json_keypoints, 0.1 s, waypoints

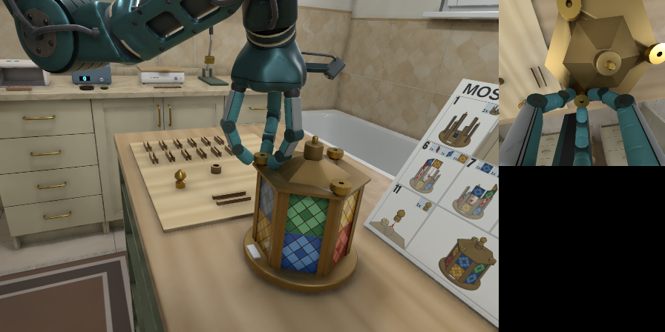R 327 -352 159, 0 0 -100, -88 -47 0, 24, tips 0 -20 153, 17 10 153, -18 11 152. Base. Camera -7 -637 324, 68 63 -39, 70 -71 7
{"arm": {"points": [327.1, -352.1, 278.7, 347.1, -342.0, 158.8, 307.8, -362.8, 158.7], "thumb": [0.0, -20.2, 152.7], "index": [17.3, 10.0, 152.9], "middle": [-18.4, 10.6, 152.3]}, "base": [0.0, 0.0, 0.000]}

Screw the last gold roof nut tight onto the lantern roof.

{"arm": {"points": [326.8, -352.0, 279.1, 343.1, -344.2, 159.2, 311.1, -360.3, 159.1], "thumb": [0.0, -15.2, 152.7], "index": [12.3, 7.0, 152.9], "middle": [-14.4, 8.6, 152.3]}, "base": [-0.1, 0.0, 0.000]}
